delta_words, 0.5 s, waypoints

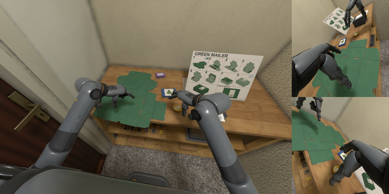R 175 488 348, -8 98 17, -45 -19 87, 96, tips 17 -13 122, 29 106 123, 6 107 125, -18 107 121. L -126 492 384, 14 99 9, -82 17 -55, 71, tips 17 13 122, 29 -105 123, 6 -44 79, -13 -40 71. Base. Head 8 50. Camera 616, 0 77 64, 100 0 0

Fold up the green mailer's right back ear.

R right 0 close 23t500500500i500500500m500440466r505440473 L right 0 open 1t500500500i500500500m500500497r500499496 B500500500 E501500
